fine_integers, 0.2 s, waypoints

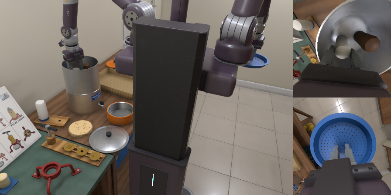R 462 -280 1122, 24 -5 -97, -22 -98 0, 21. L 104 571 1018, 4 1 -100, 90 -44 3, 49. Base. Camera -796 -174 1579, 79 29 -54, 37 -93 3
46179,-28037,112174,30723,-3391,3802,2096,10367,57050,101761,26585,16542,634,4888,0,0,0

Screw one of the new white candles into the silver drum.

46210,-28010,112212,30723,-3391,3786,1613,10450,57014,101562,26624,16566,322,4688,-9,-1,2
